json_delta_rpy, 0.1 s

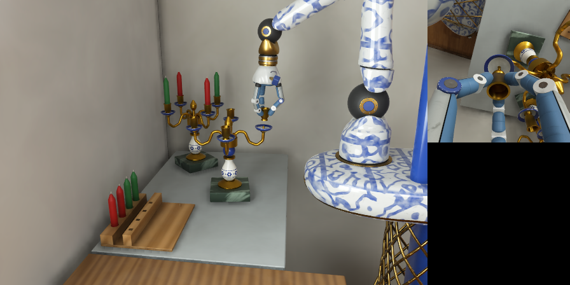R 361 -76 1097, 5 0 -100, 99 -14 5, 20, tips 0 -17 145, 15 9 146, -17 10 146. Base. Camera 258 1178 1395, 21 -93 -30, -98 -21 -3

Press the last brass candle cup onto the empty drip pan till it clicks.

{"arm": {"position": {"x": 0.1, "y": 0.4, "z": -4.1}, "grip": 0.25}}
